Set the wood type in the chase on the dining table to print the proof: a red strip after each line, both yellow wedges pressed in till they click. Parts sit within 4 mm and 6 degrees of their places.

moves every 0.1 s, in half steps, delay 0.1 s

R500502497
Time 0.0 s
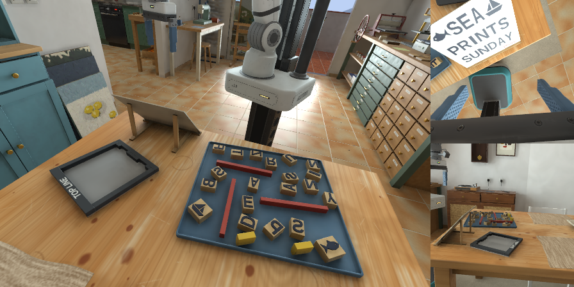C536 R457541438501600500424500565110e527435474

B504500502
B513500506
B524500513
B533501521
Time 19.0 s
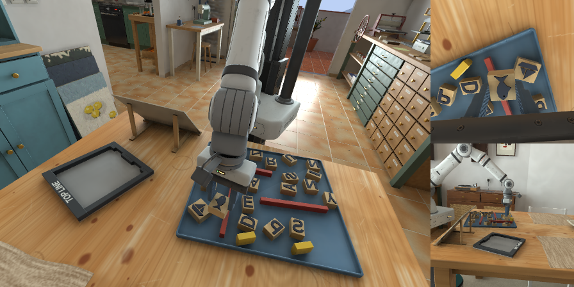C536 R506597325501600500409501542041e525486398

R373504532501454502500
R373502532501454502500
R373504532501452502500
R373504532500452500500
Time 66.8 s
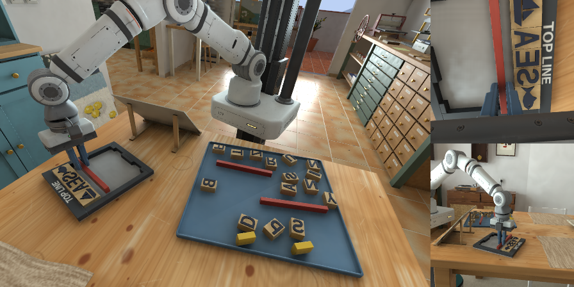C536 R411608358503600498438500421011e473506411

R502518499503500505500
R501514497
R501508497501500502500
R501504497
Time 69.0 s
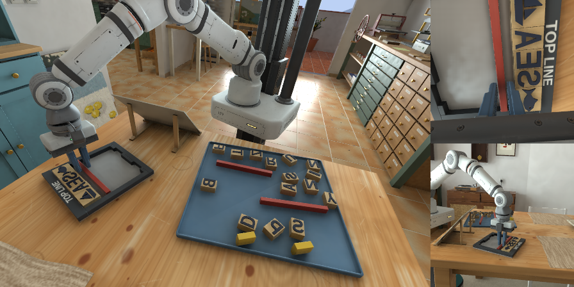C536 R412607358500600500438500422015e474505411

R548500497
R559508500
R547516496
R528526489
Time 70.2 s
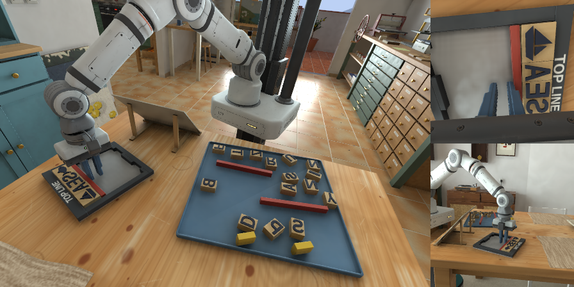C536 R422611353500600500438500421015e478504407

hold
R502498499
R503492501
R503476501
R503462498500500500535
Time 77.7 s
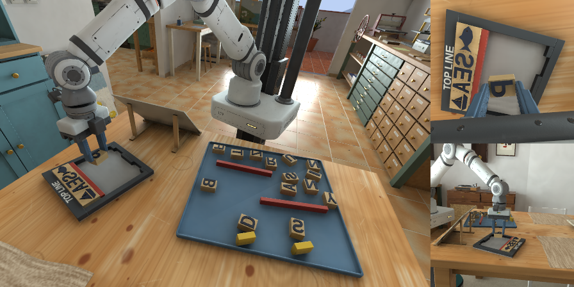C536 R421598361500600500539500592041e482493414

R435522521501540502500
R460520512500524500500
R483512504498510501500
R494506502
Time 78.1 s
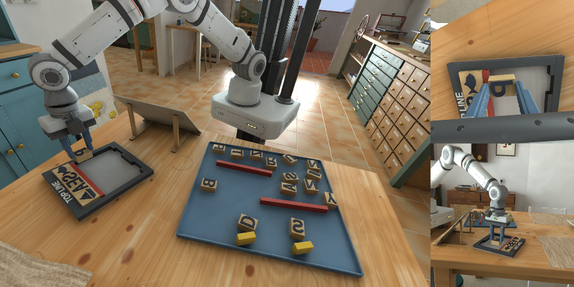C536 R408601366500600500562500579041e474501416

hold
R501504497
hold
hold
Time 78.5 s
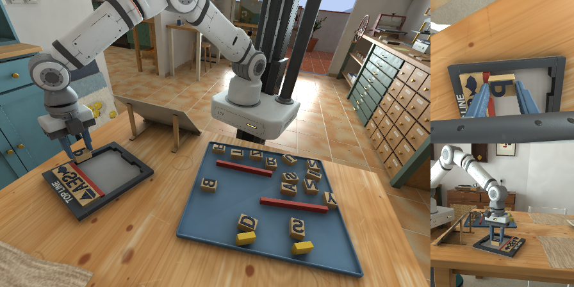C536 R408601366500600500562500579041e474501416

R501518497
R501532497
R501538497
R499530498
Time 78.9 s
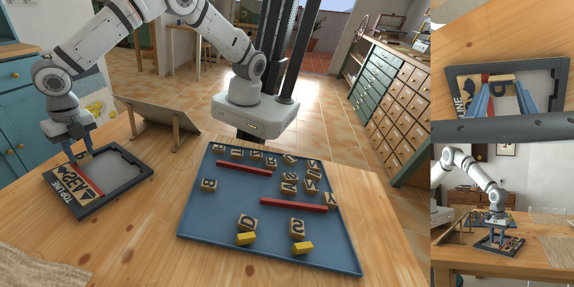C536 R408605366500600500562500579041e473502415

R494520499
R492514498
R493508497
hold
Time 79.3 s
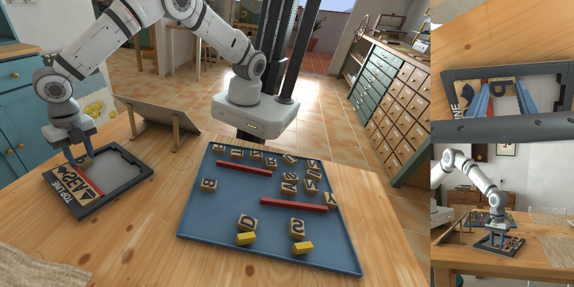C536 R407608366500600500562500579041e471505414

hold
R499504498
R502504499501500502510
R502504499501500502503
R502502499
R499494496500500500500
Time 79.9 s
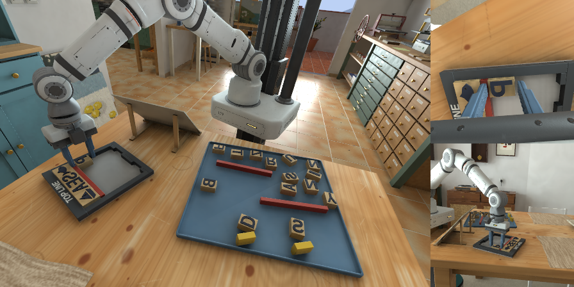C536 R408608366499600500562500579050e472505414

R499484496
R499480496
R502484496
R513486494500498500506
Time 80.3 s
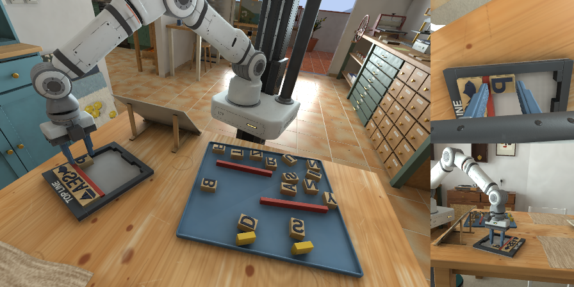C536 R408605366499600500562500579044e472503415

R530482488
R560484478500494500500
R586488471500492500500
R611494466502488499500
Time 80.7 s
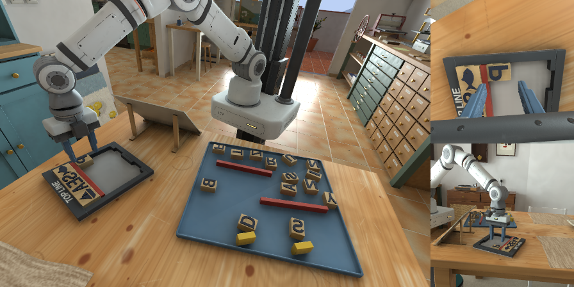C536 R414602363499600500560500580050e477498415

R626498466502486499500
R632502472500486500500
R632502476499488498500
R631502482499488498500
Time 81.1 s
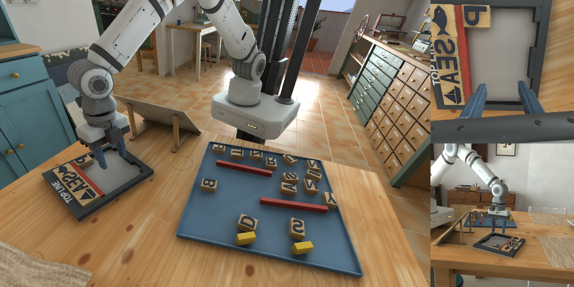C536 R438600357499600500553500585050e490489412

R631504484501486497500
R629504490502486499500
R628502495500486500500
R630502502499488498500
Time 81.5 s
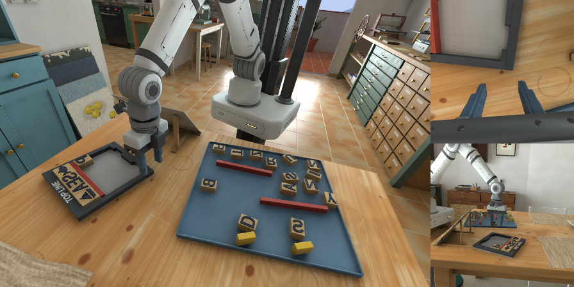C536 R466600354499600500544500590050e504481412

R630502506501488497500
R629504512502486499500
R627504515500486500500
R627504523499486498500
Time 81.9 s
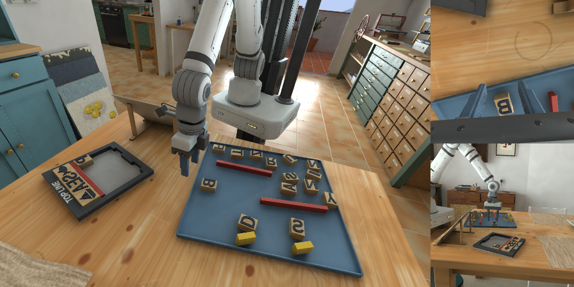C536 R492600355499600500536500593050e517475414

R626502528501486497500
R626502533501486497500
R627504537502488499500
R627506544502488499500
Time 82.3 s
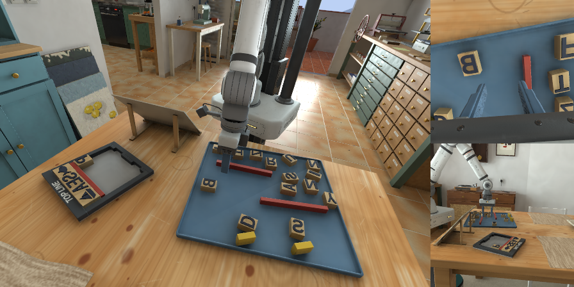C536 R519600361499600500526500597050e530470418

R626508547501488497500
R613510546499488498500
R597512542499490498500
R568514532502492499500
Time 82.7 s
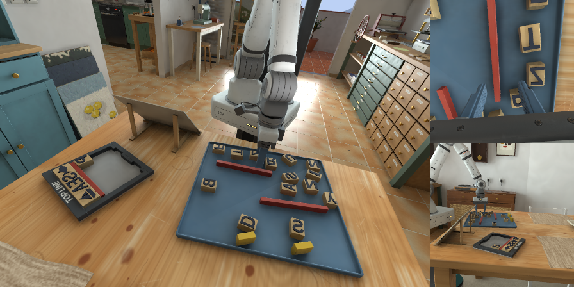C536 R544601371499600500517500598050e542467423

R544514519
R519510507502498499500
R507506500
hold
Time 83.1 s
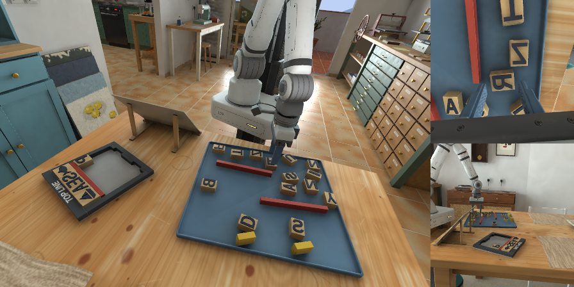C536 R554603376499600500513500599050e547466424

hold
R498514497
R497526499499498498500
R499530498
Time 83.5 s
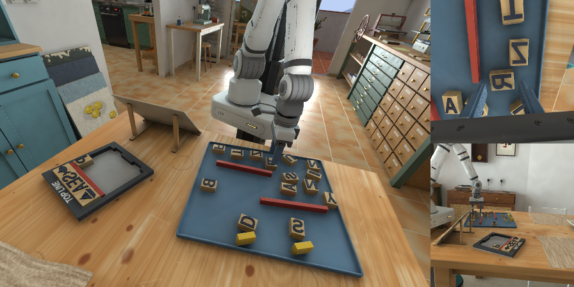C536 R554604376500600500513500599050e547467423

R499524498
R499514498
R499508498
R501506497
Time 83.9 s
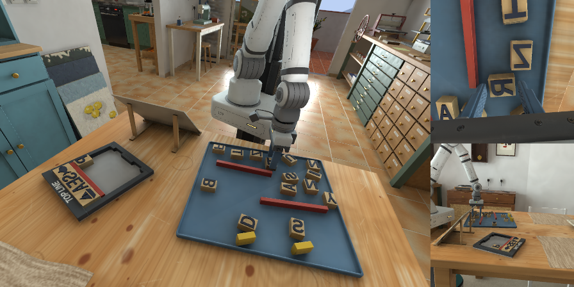C536 R554608376500600500513500599050e547469419

R501504497501500502483
hold
hold
hold
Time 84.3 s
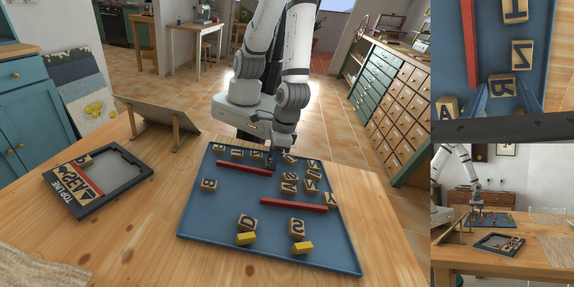C536 R554608376500600500513500599041e547469419

hold
hold
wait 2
R500484500
R499466498
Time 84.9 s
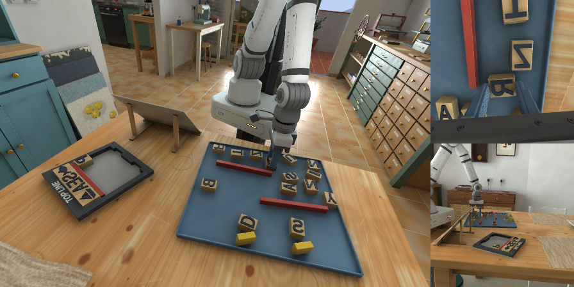C536 R554608376500600500513500599041e547469419

R490456495
R475462487502504499500
R450472478502506499500
R427480469500508500500
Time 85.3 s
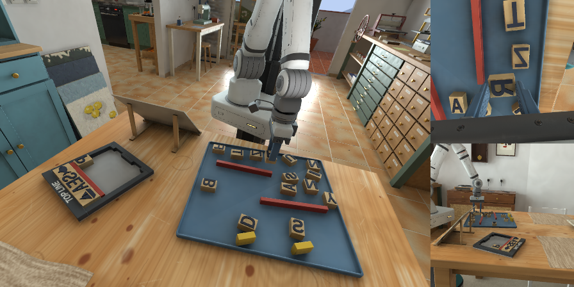C536 R551599375500600500514500599041e545465426

R408490464500510500500
R396496460500512500500
R390500462501512502500
R389502465499512503500
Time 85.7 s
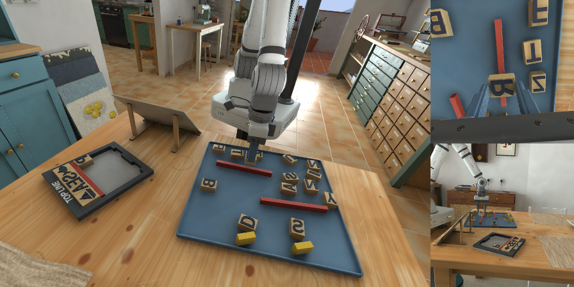C536 R531597368501600500521499598041e537466425

R391504468499512503500
R389504469499514503500
R387504473501514502500
R387504476500512500500
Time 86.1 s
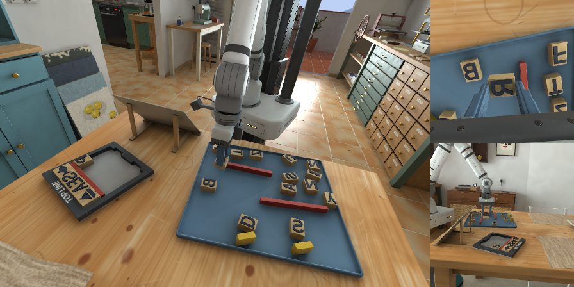C536 R509597362500600500531500595041e527469421

R389504479500512500500
R390504481499512503500
R389504484499512503500
R387504488501512502500
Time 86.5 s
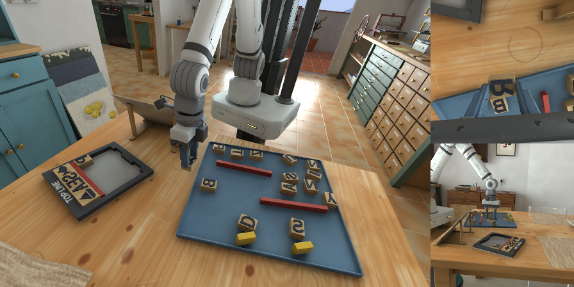C536 R485597358500600500539500592041e516473417

R386504490501512502500
R386502490501512502500
R387502495500512500500
R386504498500514500500
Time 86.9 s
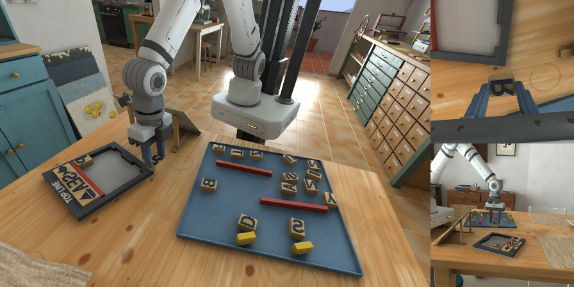C536 R462597357500600501547499589041e504479415

R386504500498514501500
R387504502499512503500
R386506508501512502500
R387510509501512502500
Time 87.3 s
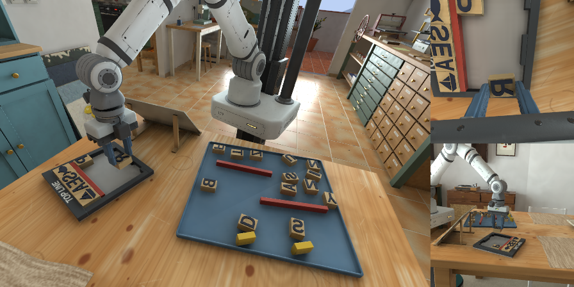C536 R435597358500600500555500583041e489488414

R397516510500512500500
R411520510500510500500
R438522507501506502500
R462520503499504503500
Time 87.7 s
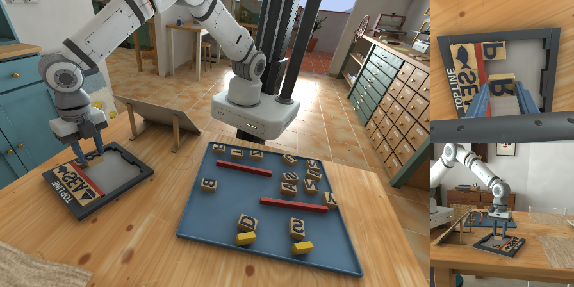C536 R418599360501600500561499579041e480496413

R483512499
hold
hold
hold
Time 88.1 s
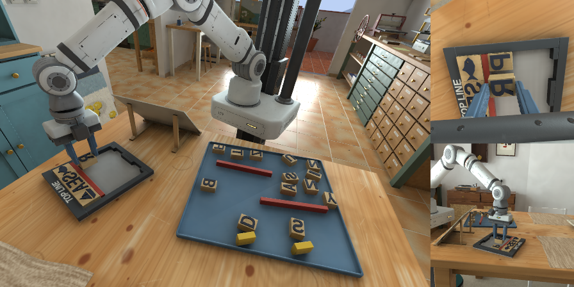C536 R415601360500600500562500578041e477500413

hold
R499518498
R500530500
R500538500
R499532498
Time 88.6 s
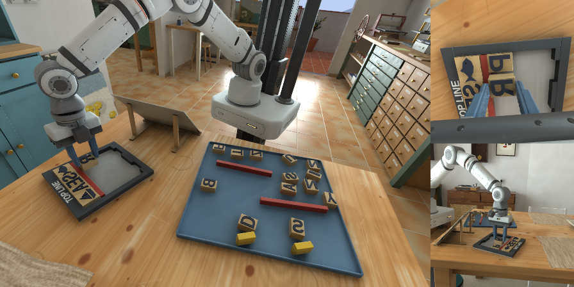C536 R415604360500600500562500579041e476501413

R493524497
R491512497
R493506497
hold
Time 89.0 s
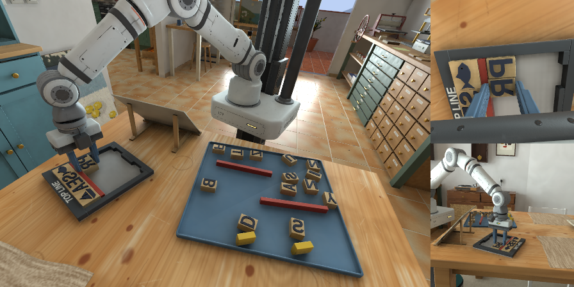C536 R414608360500600500562500579041e475503412

hold
R499504498
R502504499500500500510
R502504499500500500503
R502502499
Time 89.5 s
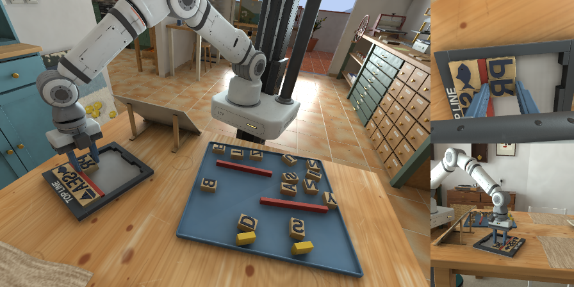C536 R414608361500600500562500578045e475503412

R499492496
R499484496
R501482497
R502486499500500500506
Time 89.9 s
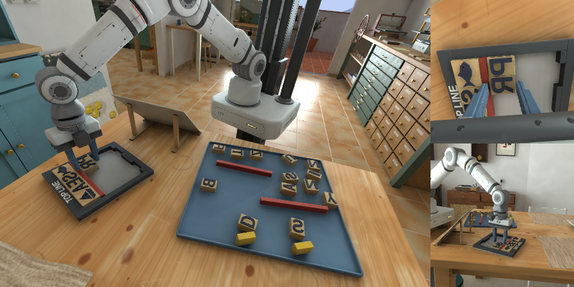C536 R414606360500600500562500578044e475502412

R512486497500496500500
R528484496500492500500
R558484493500484500500
R584488490500476500500
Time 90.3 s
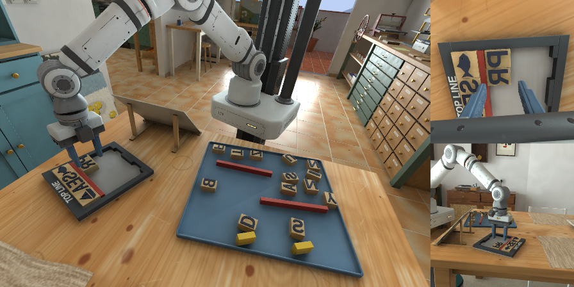C536 R418602360500600500559500581050e477499413

R608494490502470499500
R622498490502466499500
R628502491500464500500
R629502493500464500500
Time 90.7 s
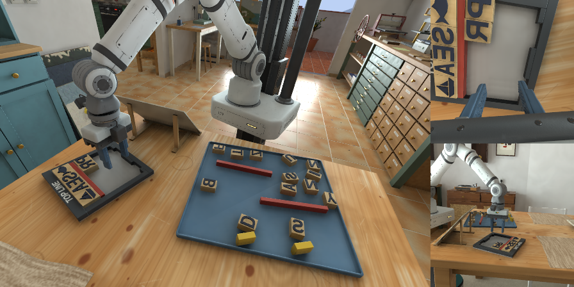C536 R441600358500600500540500592050e489489413

R629502493502466499500
R627504494502466499500
R628504495500464500500
R627502497499464498500
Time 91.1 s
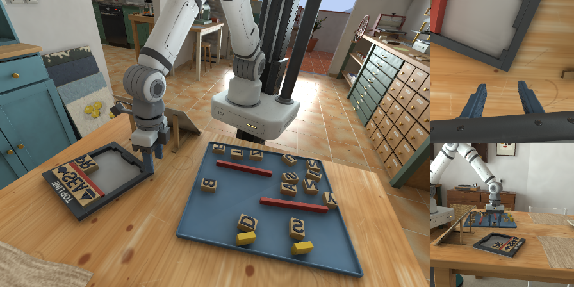C536 R467600357499600500515500599050e503480413

R628502498501464497500
R628504498502464499500
R629504500502464499500
R627502501499466498500
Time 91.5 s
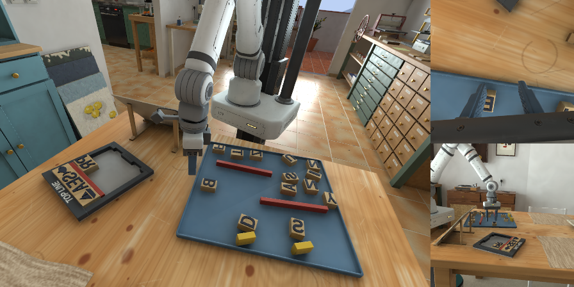C536 R494600357499600500489500599050e516474414

R628502503499466498500
R628502503502464499500
R629504504502464499500
R628504505501464497500
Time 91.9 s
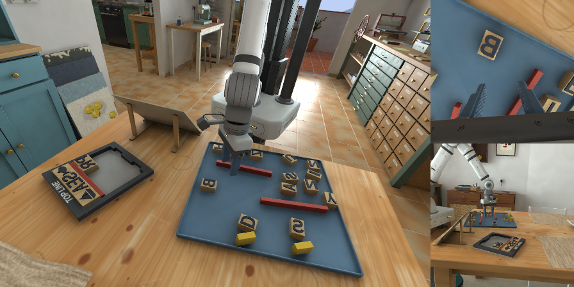C536 R520600358499600500464500593050e529471416

R626504507499464498500
R627504508500466500500
R628502510502466499500
R628502510501464497500
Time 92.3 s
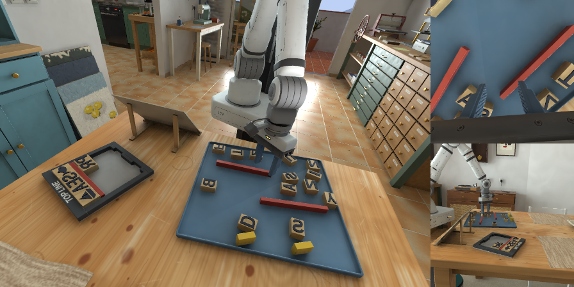C536 R547600360499600500442500581050e541470417

R628504510501464497500
R626506511502466499500
R617510512502468499500
R600514511499472498500
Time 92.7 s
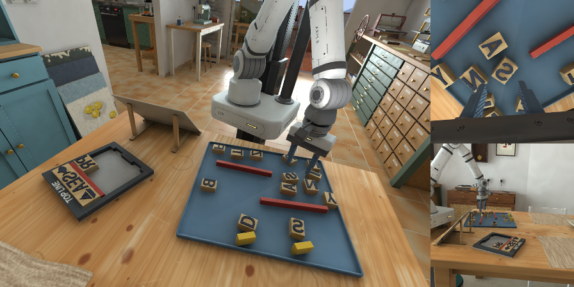C536 R573601363499600500423499564050e554470418

R571516506499480498500
R544514502501488497500
R519510500
hold
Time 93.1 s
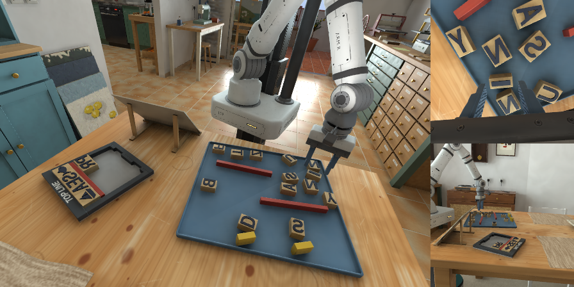C536 R586603365500600500416500554050e562473417

R501502497500500500500
hold
hold
R499516498500498500500
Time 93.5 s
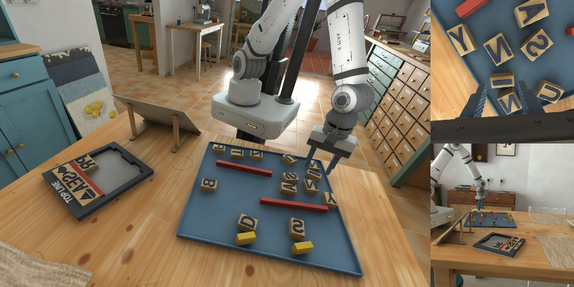C536 R586603365500600500416500553050e562473417

R499526498500496500500
R501530497
R501524497
R500516500
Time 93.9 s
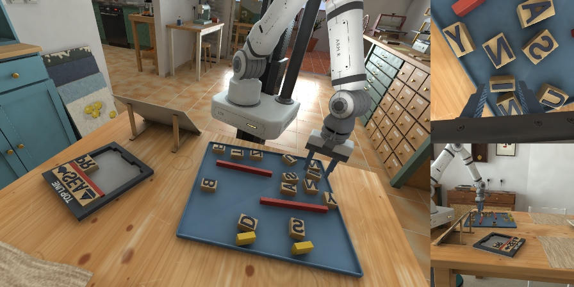C536 R586607364500600500415500552050e563474415

R500508500
hold
R501504497500500500483
hold
hold
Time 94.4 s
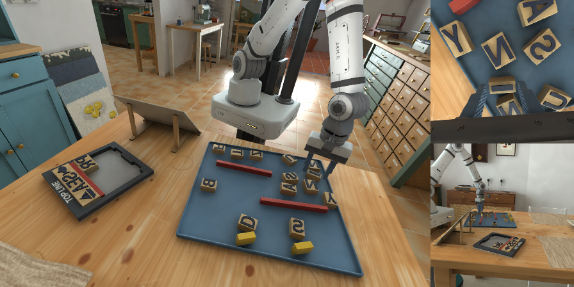C536 R586608365500600500415500552050e564475414

hold
hold
hold
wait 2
R499484498
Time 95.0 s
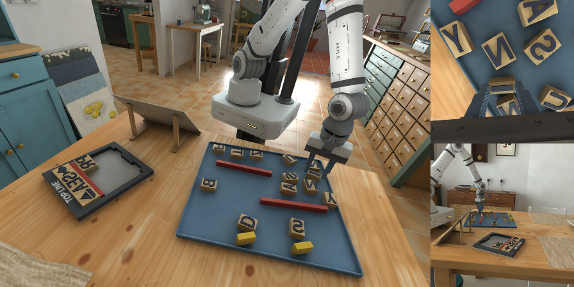C536 R586608365500600500415500552041e564475414

R496462498
R486440497500496500500
R469434496500492500500
R439442494500486500500
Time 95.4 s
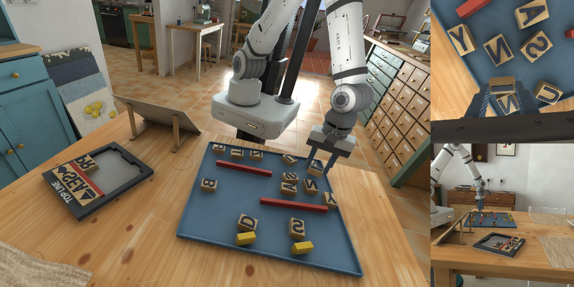C536 R585601364500600500414500551041e561472418

R412460493501478502500
R387478492501472502500
R372488490501468502500
R366496492501468502500
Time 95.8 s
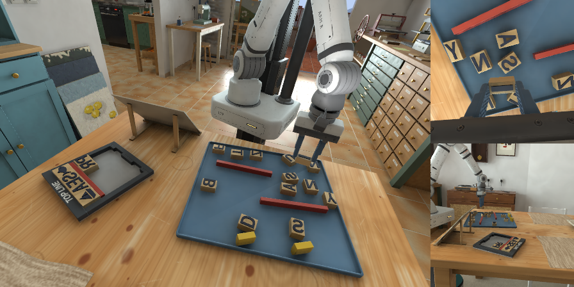C536 R565591363501600500407501536041e548466426

R365502490501466502500
R365504490499466503500
R363504491499466503500
R365504490499466503500
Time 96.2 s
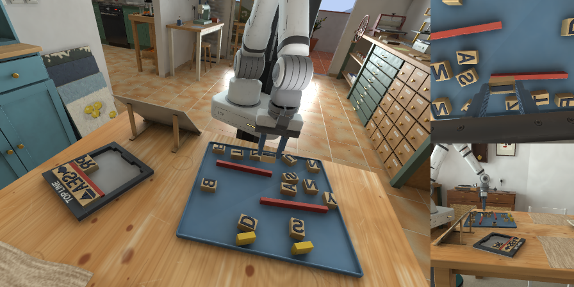C536 R541590362501600500401501515041e540465426

R365506490501466502500
R364506488501466502500
R365504490499466503500
R365504490499466503500
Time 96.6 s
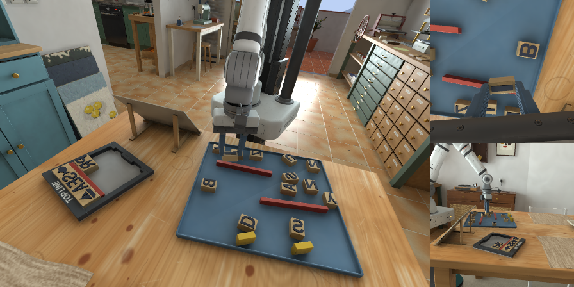C536 R513590361501600500400501491041e529467424

R365504490501466502500
R362506489501468502500
R364506488501468502500
R365504490499466503500
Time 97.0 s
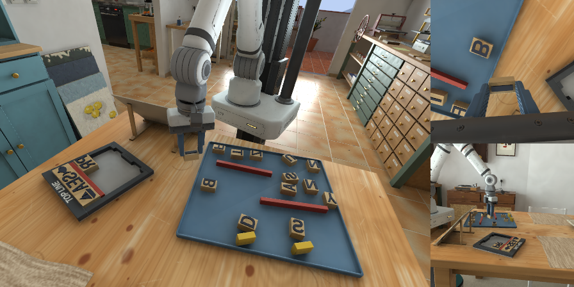C536 R486590360501600500405501468041e516471421

R365504490499466503500
R365504490500466500500
R364506488500466500500
R364512488499466503500
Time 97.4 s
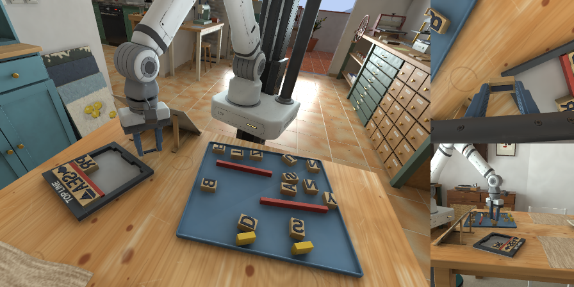C536 R458590358501600500416501446041e502477418

R368518491499468503500
R380532492501470502500
R396546491501474502500
R426550493499482503500
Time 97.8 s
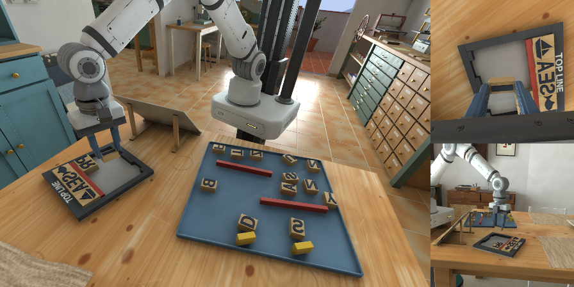C536 R431593357501600500431501428041e487489414

R455544493498488501500
R481528496
hold
R501504497
